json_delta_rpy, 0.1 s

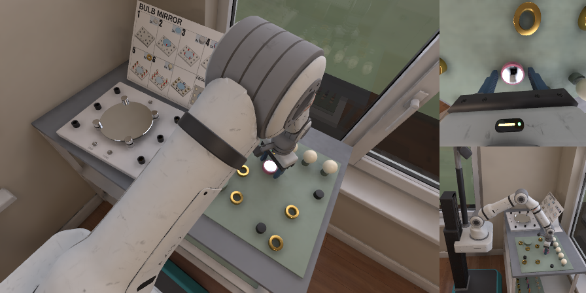R 640 -82 21, 1 0 -100, 44 90 0, 65. Base. Camera 205 -106 671, 50 26 -82, 56 -82 8

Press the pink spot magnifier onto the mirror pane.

{"arm": {"position": {"x": -0.1, "y": 0.0, "z": -0.7}, "grip": 0.23}}
